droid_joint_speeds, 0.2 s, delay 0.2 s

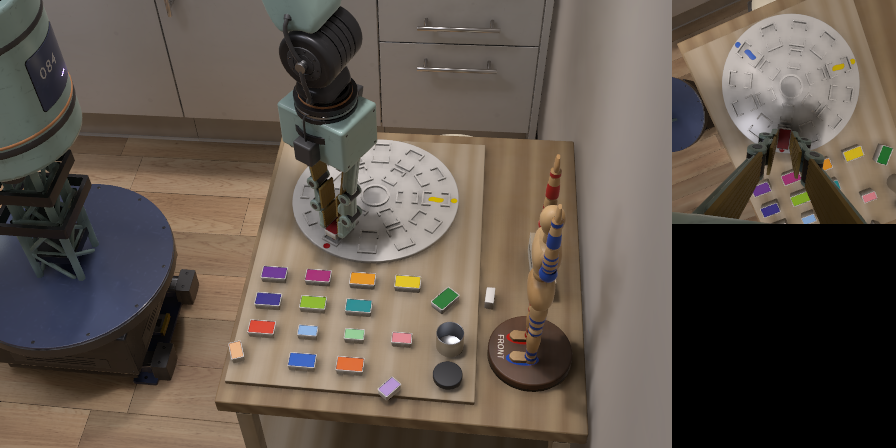R joints 22 52 110 0 18 -82, 704 -275 59, 0 0 -100, 87 -50 0, 23. Torso joints 155. Camera 903 -1215 1129, -14 65 -75, 99 14 -6

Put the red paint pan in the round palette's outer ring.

[0.00, 0.00, 0.00, 0.00, 0.00, 0.00, 0.90, 0.000]
